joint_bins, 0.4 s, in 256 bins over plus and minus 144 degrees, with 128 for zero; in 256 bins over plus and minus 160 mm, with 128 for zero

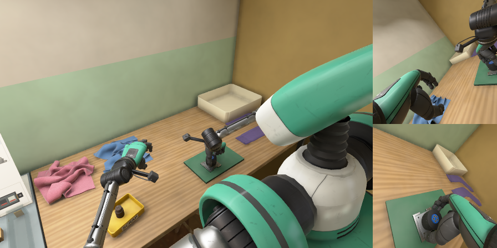R joints 95 24 -105 103 55 -100 130, 487 -81 846, -1 -2 -100, 65 -76 1, 58, tips 15 9 125, 24 82 125, 6 82 125, -10 41 60, -22 40 55. L joints 22 71 -22 116 97 -22 -28, 532 201 963, 44 -38 -81, -60 55 -58, 46, tips 15 -16 124, 24 -77 125, 6 -77 125, -10 -40 66, -22 -39 59. Torso joints 234. Base. Camera -84 403 1530, 71 -44 -55, -54 -84 -2

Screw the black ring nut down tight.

131 142 124 139 118 154 95 150 128 129 128 128 128 128 128 128 128 128 127 131 128 127 130 128 128 128 128 128 128 128 124 128 128 128 128 128 128 128 128 128 128 128 128 128 128 128 128 128 128 128
